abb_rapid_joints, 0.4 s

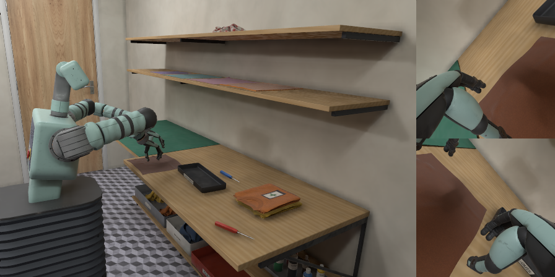R joints 115 11 -96 83 89 -87 131, 503 148 878, 3 -1 -100, 100 -1 3, 40, tips 13 13 104, 18 65 105, 3 65 105. L joints 75 81 -71 104 75 -59 71, 585 331 876, 3 -1 -100, -100 -1 -3, 81, tips 13 10 103, 18 -89 104, 3 -89 105. Torso joints 182. Base. Camera -44 -1360 1431, 49 83 -27, 87 -50 3
T_ROB_R: MoveAbsJ [114.8,11.3,-96.2,82.7,89.3,-87.1,130.6], vmax, fine, tool0;
T_ROB_R: g_MoveTo 39.6;
T_ROB_R: Set_thumb [12.6,13.2,104.2];
T_ROB_R: Set_index [17.7,65.4,105.1];
T_ROB_R: Set_middle [3.5,65.4,104.8];
T_ROB_L: MoveAbsJ [75.4,80.9,-71.3,103.7,75.0,-59.1,71.5], vmax, fine, tool0;
T_ROB_L: g_MoveTo 80.6;
T_ROB_L: Set_thumb [12.7,10.3,103.3];
T_ROB_L: Set_index [17.9,-88.8,104.4];
T_ROB_L: Set_middle [3.2,-89.3,105.3];
Set_torso [182.4];
Set_base [0.0,0.0,0.0];

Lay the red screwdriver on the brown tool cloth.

T_ROB_R: MoveAbsJ [115.0,11.7,-96.3,83.6,89.3,-87.2,131.3], vmax, fine, tool0;
T_ROB_R: g_MoveTo 39.8;
T_ROB_R: Set_thumb [12.7,13.2,104.0];
T_ROB_R: Set_index [17.7,65.8,105.1];
T_ROB_R: Set_middle [3.5,65.6,104.9];
T_ROB_L: MoveAbsJ [75.7,81.0,-71.3,104.1,75.2,-59.7,71.9], vmax, fine, tool0;
T_ROB_L: Set_thumb [12.9,9.9,103.4];
T_ROB_L: Set_index [17.8,-89.0,104.0];
T_ROB_L: Set_middle [3.3,-89.2,106.0];
Set_base [53.6,-70.9,-10.6];
